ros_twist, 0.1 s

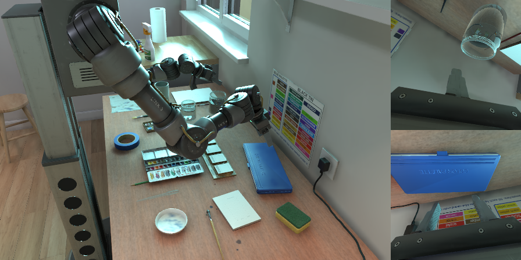R 626 -126 129, 43 -3 -90, 1 100 -3, 70. L 593 317 182, 81 7 -58, -23 95 -21, 0. Base. Camera 94 -1004 786, 23 82 -53, 96 -28 0

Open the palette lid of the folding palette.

right_twist: {linear: {x: 0.019, y: -0.045, z: -0.108}, angular: {x: 0.11, y: 0.53, z: -0.41}}
right_gripper: {position: 0.070}
left_twist: {linear: {x: 0.003, y: -0.043, z: -0.005}, angular: {x: 0.35, y: -0.19, z: -0.51}}
left_gripper: {position: 0.000}
cmd_vel: {linear: {x: 0.000, y: 0.000}, angular: {z: 0.00}}
